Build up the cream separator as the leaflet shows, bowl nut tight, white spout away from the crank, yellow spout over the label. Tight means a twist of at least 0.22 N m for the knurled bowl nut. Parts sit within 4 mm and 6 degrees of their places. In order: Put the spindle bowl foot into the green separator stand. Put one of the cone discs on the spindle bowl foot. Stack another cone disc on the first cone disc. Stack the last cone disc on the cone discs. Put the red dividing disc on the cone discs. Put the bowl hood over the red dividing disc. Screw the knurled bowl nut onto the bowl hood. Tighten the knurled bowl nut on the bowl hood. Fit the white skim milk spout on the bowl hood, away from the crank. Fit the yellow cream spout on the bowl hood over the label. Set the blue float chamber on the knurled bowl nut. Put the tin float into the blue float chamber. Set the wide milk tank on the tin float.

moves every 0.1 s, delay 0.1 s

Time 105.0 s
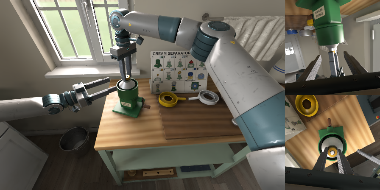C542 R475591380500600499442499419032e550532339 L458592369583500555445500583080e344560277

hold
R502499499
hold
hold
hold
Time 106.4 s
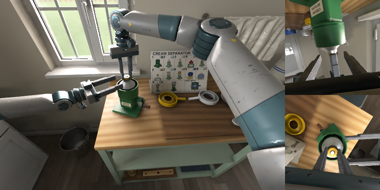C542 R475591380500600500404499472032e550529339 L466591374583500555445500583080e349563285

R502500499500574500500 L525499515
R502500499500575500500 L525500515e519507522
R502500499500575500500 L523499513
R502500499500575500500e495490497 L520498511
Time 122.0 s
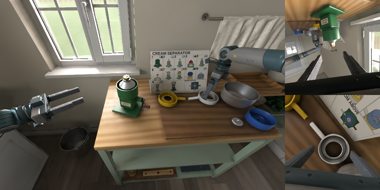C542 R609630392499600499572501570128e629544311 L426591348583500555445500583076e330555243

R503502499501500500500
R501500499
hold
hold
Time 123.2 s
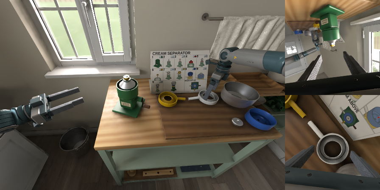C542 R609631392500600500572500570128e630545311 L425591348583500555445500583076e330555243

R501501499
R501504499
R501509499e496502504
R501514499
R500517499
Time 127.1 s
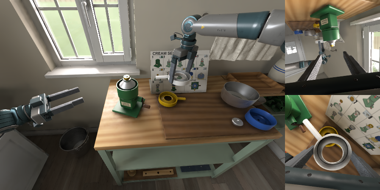C542 R547595387500600500583500555123e604521323 L425591348583500555445500583076e331555243

R431464492500505501500
R430467491500505500500e444479512
R428472491500505500500e440481511
R427477491500505500500
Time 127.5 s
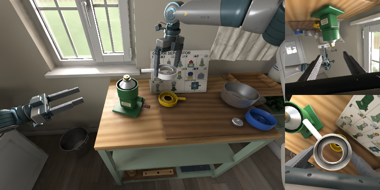C542 R526584385500600500586500551123e590514327 L425591348583500555445500583076e331555243

R426484491500505500500
R425490491500505501500
R426495491501505501500
R429499491501505501500
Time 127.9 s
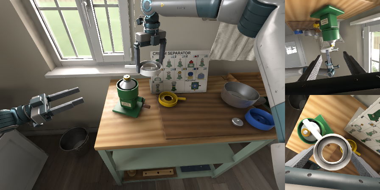C542 R504578383500600499589500546123e571510331 L426591348583500555445500583076e331555243

R437501492501505500500
R447504493500504500500
R461506494
R473507496500502501500
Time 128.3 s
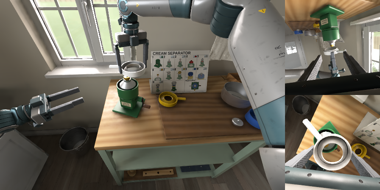C542 R483579381500600500591500541123e553510332 L426591348583500555445500583076e331555243

R486505497
hold
hold
hold
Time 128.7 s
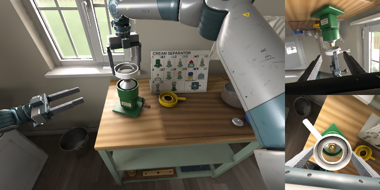C542 R476581380500600499592500539123e547512333 L426591348583500555445500583076e331555243

hold
hold
R501499499
R502499499
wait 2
R502501499
R501504499500499500500
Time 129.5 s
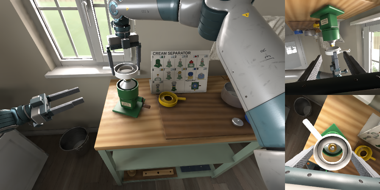C542 R476581380500600499592500539123e547512333 L426591348583500555445500583076e331555243

R501510499e497504501
R501517499
R501523499
R501528498
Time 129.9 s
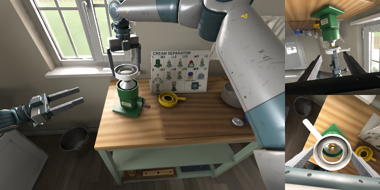C542 R476584380500600499592500540123e547513333 L426591348583500555445500583076e331555243

R502530498
R502530499
R502526499
R501521499
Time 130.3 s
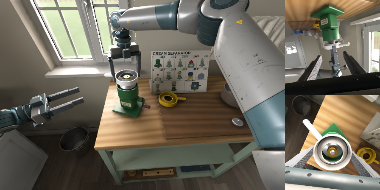C542 R476593380500600499591500540123e548517335 L426591348583500555445500583076e331555243

R501515499
R501512499
hold
hold
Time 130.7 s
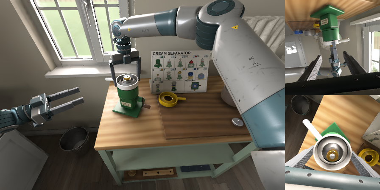C542 R476599380500600499592500540123e548520336 L426591348583500555445500583076e331555243

hold
hold
R501502498500500500510
hold
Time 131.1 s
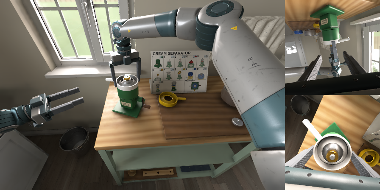C542 R476599380500600500592500540126e548520336 L426591348583500555445500583076e331555243

hold
hold
R502493499
R502485499
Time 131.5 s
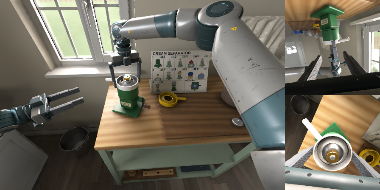C542 R476600380500600500592500540128e548520336 L426591348583500555445500583076e331555243

R502476499
R501469499
R501465499
R502462499500499500500
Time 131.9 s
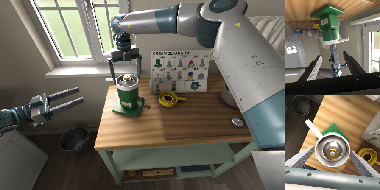C542 R476594380500600500592500540128e548518335 L426591348583500555445500583076e331555243

R507459500500498500500
R517455501500496500500
R533459504500495500500
R550471505500494500500
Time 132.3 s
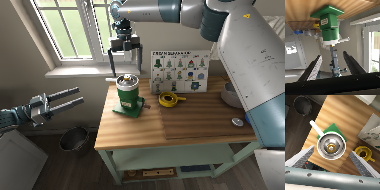C542 R478581381500600500591500542128e549513333 L426591348583500555445500583076e331555243

R562491506500493500500e549495497
R568510507500493500500
R567525507500492500500
R563535507500492500500
